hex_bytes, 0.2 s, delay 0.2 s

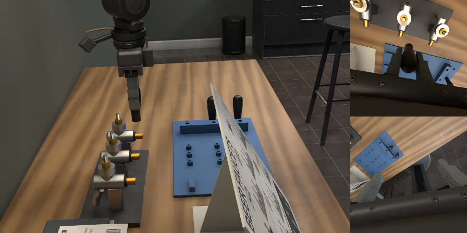R 98 40 1325, 0 100 0, 36 0 93, 110. L -102 360 916, 0 100 0, -6 0 100, 26. Camera 552, -2 40 92, 100 5 0

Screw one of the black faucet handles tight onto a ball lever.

80080180080080080000092D6547EE8088116B4FF1
